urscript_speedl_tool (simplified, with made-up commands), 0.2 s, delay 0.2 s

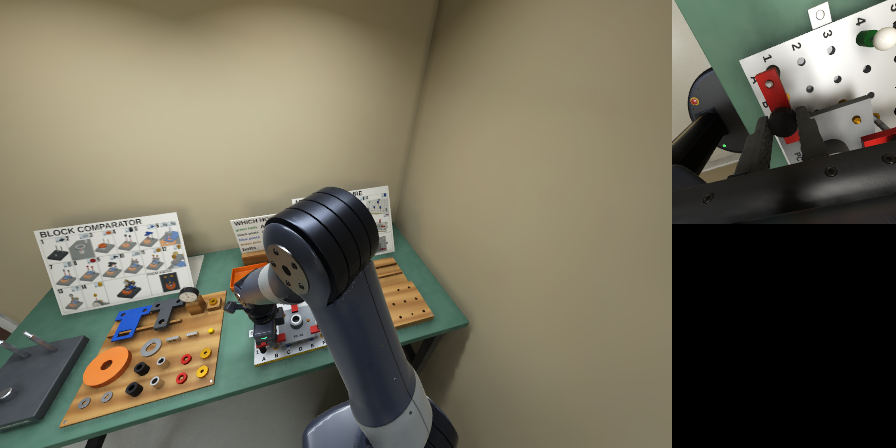R -180 645 308, 1 100 0, -20 0 98, 26. Base. Camera 706, 0 61 79, 100 0 0

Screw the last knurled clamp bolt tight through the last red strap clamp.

speedl(in_tool([-0.005, -0.001, 0.000, 0.01, 0.00, 2.24]), a=5)
rq_move(255)
set_base([-0.002, 0.000, 0.00])
